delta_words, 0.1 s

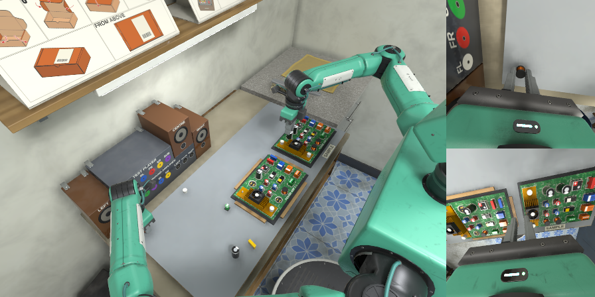R 230 699 747, 0 100 0, 62 0 78, 15. L -305 827 414, 1 100 0, 78 -1 -62, 21. Base. Camera 867, -3 73 68, 100 4 0

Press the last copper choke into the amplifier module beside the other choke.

R right 0 L right 0 close 21 B500500500
